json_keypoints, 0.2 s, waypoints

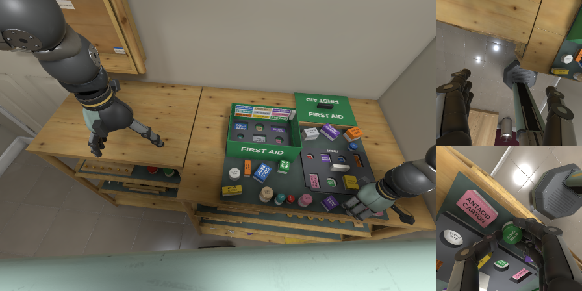R 295 -472 892, 1 1 -100, -58 81 0, 30, tips 0 -19 143, 23 15 144, 0 29 147, -23 16 144. L 409 209 1142, 0 0 -100, 0 -100 0, 126, tips 0 76 145, 23 -74 147, 0 -74 147, -23 -74 147. Base. Camera 124 -5 1548, 55 -2 -83, -5 -100 0
{"right": {"points": [293.5, -472.8, 1012.0, 309.2, -492.4, 892.0, 280.0, -451.5, 892.1], "thumb": [0.0, -19.3, 143.0], "index": [23.0, 15.4, 143.9], "middle": [0.0, 28.7, 147.1], "ring": [-23.0, 16.2, 144.1]}, "left": {"points": [408.9, 208.9, 1261.7, 408.6, 135.8, 1141.7, 408.5, 281.9, 1141.6], "thumb": [0.0, 75.7, 144.9], "index": [23.0, -74.1, 146.5], "middle": [0.0, -74.1, 146.5], "ring": [-23.0, -74.1, 146.5]}, "base": [0.0, 0.0, 0.000]}

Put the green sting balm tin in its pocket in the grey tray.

{"right": {"points": [295.6, -472.7, 1030.0, 306.8, -486.2, 910.0, 286.4, -457.6, 910.0], "thumb": [0.0, -6.2, 138.6], "index": [23.0, 12.4, 143.9], "middle": [0.0, 6.7, 141.1], "ring": [-23.0, 12.2, 143.1]}, "left": {"points": [408.7, 209.2, 1261.7, 408.4, 136.0, 1141.8, 408.3, 282.1, 1141.7]}, "base": [-0.1, -0.2, 0.000]}
